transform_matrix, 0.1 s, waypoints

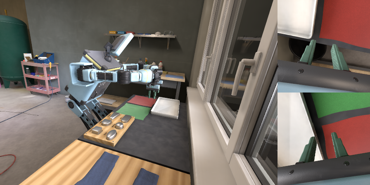R 589 29 95, 0 0 -100, -100 0 0, 36. L 586 257 92, 1 1 -100, -100 2 -1, 37. Base. Camera 809 -1108 488, -28 91 -30, 95 31 7
right matrix: -0.005 -1.000 -0.002 0.589 -1.000 0.005 -0.005 0.029 0.005 0.002 -1.000 0.095; gripper: 0.036
left matrix: -0.015 -1.000 0.007 0.586 -1.000 0.015 0.006 0.257 -0.006 -0.007 -1.000 0.092; gripper: 0.037
base: 0.000 0.000 0.000

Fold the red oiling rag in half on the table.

right matrix: -0.004 -1.000 -0.009 0.590 -1.000 0.004 -0.002 0.027 0.002 0.009 -1.000 0.094
left matrix: -0.015 -1.000 0.005 0.587 -1.000 0.015 0.010 0.255 -0.010 -0.005 -1.000 0.093; gripper: 0.036
base: -0.008 0.007 0.029
